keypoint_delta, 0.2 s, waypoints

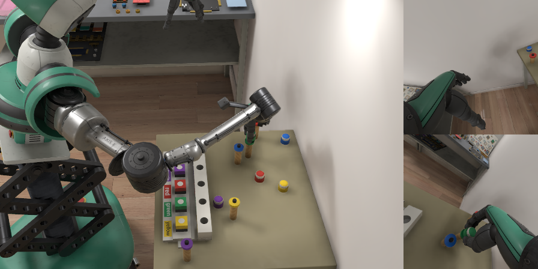R 147 869 959, -4 100 0, 9 1 100, 18, tips 15 26 125, 24 57 126, 7 62 125, -10 43 56, -22 42 51. L -51 673 1258, 0 100 0, -91 0 -42, 96, tips 15 12 123, 21 -106 124, 4 -106 125, -13 -107 122, -28 -104 102. Base. Camera 960, 1 67 74, 100 -1 0

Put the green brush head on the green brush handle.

R500508500502501515499501485t503528490i497486494m499486494r500500500l500500500 L500500500 B500500500
